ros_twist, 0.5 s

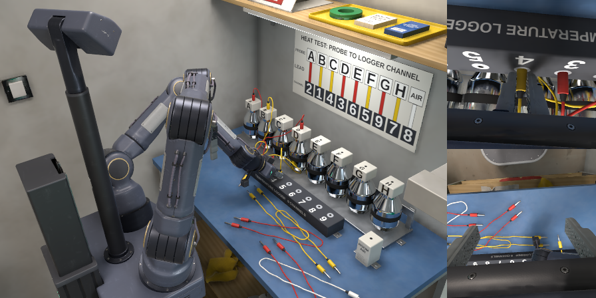R 306 32 346, 0 0 -100, 0 100 0, 110. L 648 72 72, 75 -2 -66, 2 100 0, 12. Base. Camera -215 -931 1030, 44 72 -54, 83 -55 -5

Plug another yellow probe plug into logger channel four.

right_twist: {linear: {x: 0.002, y: 0.000, z: -0.001}, angular: {x: 0.00, y: 0.00, z: 0.00}}
right_gripper: {position: 0.110}
left_twist: {linear: {x: 0.000, y: -0.002, z: 0.022}, angular: {x: 0.00, y: -0.06, z: 0.01}}
left_gripper: {position: 0.025}
cmd_vel: {linear: {x: 0.000, y: 0.000}, angular: {z: 0.000}}
